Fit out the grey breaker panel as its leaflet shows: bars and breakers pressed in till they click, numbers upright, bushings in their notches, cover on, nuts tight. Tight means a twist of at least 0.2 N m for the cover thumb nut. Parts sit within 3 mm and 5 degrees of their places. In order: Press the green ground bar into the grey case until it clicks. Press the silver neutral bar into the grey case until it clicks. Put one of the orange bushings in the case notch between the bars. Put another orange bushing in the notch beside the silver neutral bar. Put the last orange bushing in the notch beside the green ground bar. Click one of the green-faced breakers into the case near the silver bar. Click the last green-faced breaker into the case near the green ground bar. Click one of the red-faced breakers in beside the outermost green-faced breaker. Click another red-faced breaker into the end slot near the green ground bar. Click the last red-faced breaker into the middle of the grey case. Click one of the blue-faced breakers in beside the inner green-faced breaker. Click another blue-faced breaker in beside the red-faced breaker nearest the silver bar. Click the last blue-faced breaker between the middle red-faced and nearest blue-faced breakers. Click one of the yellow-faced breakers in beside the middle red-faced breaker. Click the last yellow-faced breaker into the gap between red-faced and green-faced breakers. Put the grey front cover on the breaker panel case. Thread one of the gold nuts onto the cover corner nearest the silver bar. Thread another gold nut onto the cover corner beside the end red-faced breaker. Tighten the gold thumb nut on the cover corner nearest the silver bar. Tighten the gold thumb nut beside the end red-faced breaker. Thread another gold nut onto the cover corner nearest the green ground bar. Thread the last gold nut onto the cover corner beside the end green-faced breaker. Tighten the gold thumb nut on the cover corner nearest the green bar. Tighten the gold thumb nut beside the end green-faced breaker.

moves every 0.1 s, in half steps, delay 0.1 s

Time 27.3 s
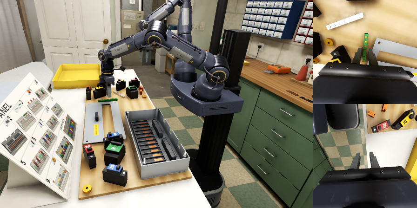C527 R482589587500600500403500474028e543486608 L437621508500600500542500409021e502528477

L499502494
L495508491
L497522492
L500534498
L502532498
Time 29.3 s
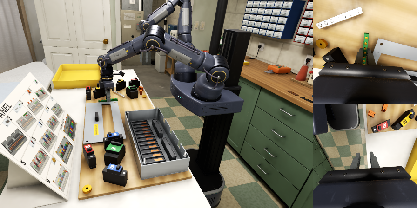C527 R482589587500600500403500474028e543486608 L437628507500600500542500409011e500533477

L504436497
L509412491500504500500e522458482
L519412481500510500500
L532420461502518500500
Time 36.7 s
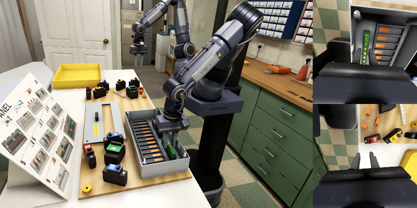C527 R473593571501600501408501460028e527486599 L518620401500600500404500472022e570507422

R442524398498472500500
R441528396498472500500 L502494502
R444536401498474500500 L502466502500498500500
R447544409498474502500 L509438503500494500500
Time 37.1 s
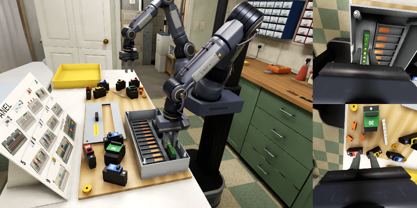C527 R460598549501600501418501442028e510491584 L518620401500600500404500472022e570507422

R454560422498478502500 L530422508500474500500
R465570441500482502500 L550428512502454500504
R476574463500488500500 L567438514500438500500
R488566486 L575454515500432500506
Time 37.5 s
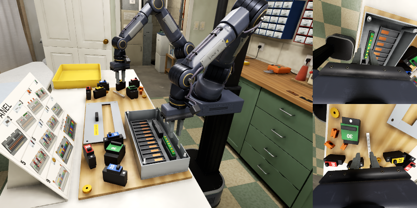C527 R450611532500600501429501430028e496501570 L524606402500600500411500455022e577498432

R496544499 L577464516500426500500
R500516502498500502500 L577472516502428500503
L577478516502428500500
L579480516502426500500
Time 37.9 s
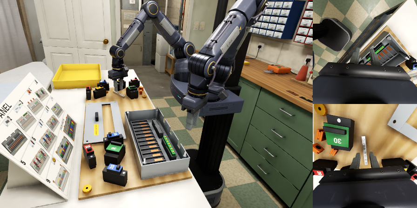C527 R448620530500600500430501428028e491507566 L539598404499600500445500417031e583489446

L579480516500426498500
L579480516500426498500
L577482516500428500500
L579482516500426500500
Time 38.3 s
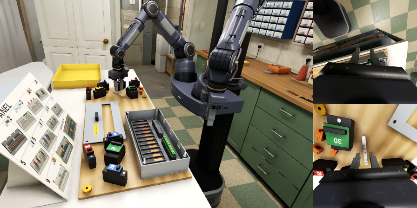C527 R448620530500600500431500428028e491507566 L555594407500600500496500400031e586485459

L575482515500430500500
L573482515502432500500
L563484515502444500500
L548488511502456498500e487496522
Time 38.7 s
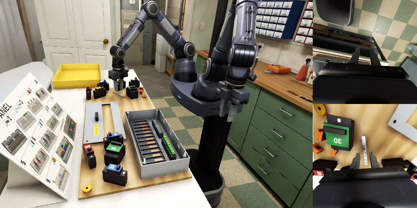C527 R448620530500600500430500428028e491507566 L571591410499600500546500411031e586482469

L525494506500476498500
hold
hold
hold
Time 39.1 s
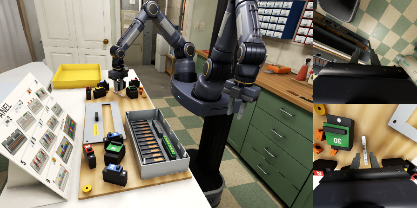C527 R448620530500600500431500428028e491507566 L578589411500600500564500423031e584482472

hold
L502498502
R501500504
hold
R501500504
hold
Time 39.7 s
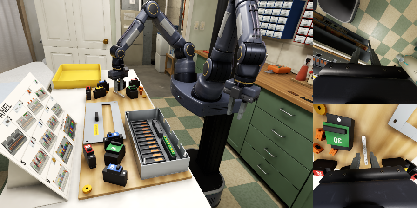C527 R448621530500600500431500428028e491507566 L578589411500600500564500423031e584482472

hold
R501512504
R501528504
R503534504500498500500
R502528502
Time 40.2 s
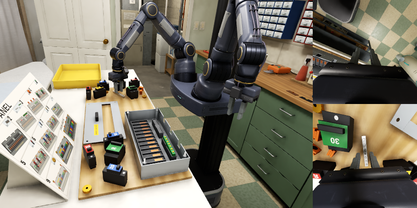C527 R448625530500600500431500428028e489509565 L578589411500600500564500423031e584482472

R502516502
R500506502
hold
R502498502500500500472
R502498502
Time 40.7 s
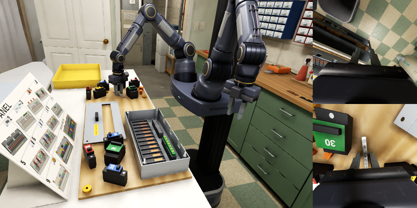C527 R448628531500600500431500427028e488511564 L578589411500600500564500423031e584482472

hold
hold
hold
hold
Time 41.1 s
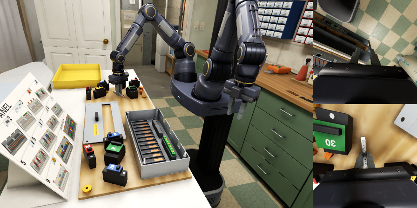C527 R448628531500600500431500427011e488511564 L578589411500600500564500423031e584482472

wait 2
R502466500
R505434495498502500500
R512414486
R522412472500504500500
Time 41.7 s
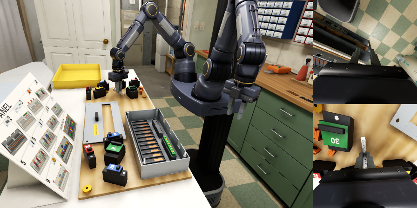C527 R448621530500600500431500428011e491507566 L578589411500600500564500423031e584482472

R533420452502508500500e538468494
R545436436500512500500
R555456421500514500500
R561472412500514500500
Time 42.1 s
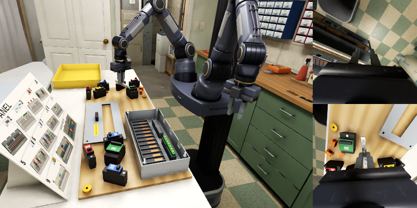C527 R454605520500600500427500432011e499500565 L578589411500600500564500423031e584482472

R564488405500514500500
R568496402500516500500
R568498400500516500500
R570498400498516500500
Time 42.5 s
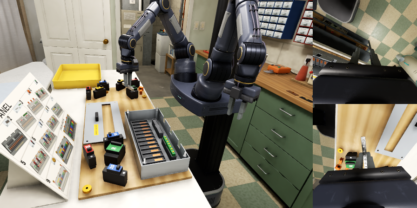C527 R467601500500600500420500440011e505499553 L578589411500600500564500423031e584482472

R570498400498516500500
R568498400498516500500
R568500400500518500500
R568500400500518500500e530532433
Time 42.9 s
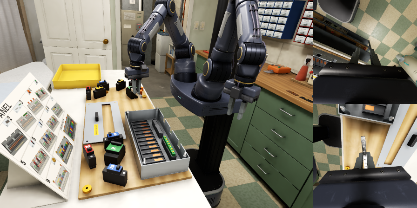C527 R481601478500600500413500450011e512503538 L578589411500600500564500423031e584482472

R570500400498516500500e532538434
R568500402498516500500e536542434
R566508405498516500500
R563518407498514500500
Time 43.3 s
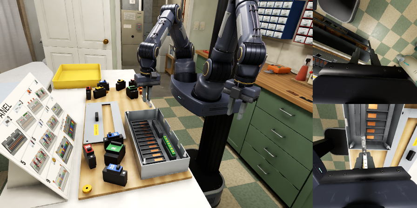C527 R495602457500600501408500462011e519510524 L578589411500600500564500423031e584482472

R555538421498512500500
R541550439498510500500
R527556463
R514552484498504500500
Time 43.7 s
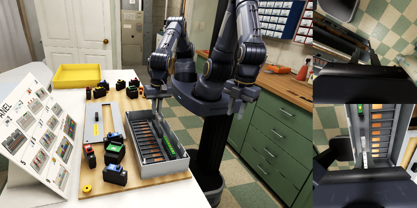C527 R506609439500600500405500470011e526524511 L578589411500600500564500423031e584482472

R504534497
R502518502500500500500
hold
R500500502
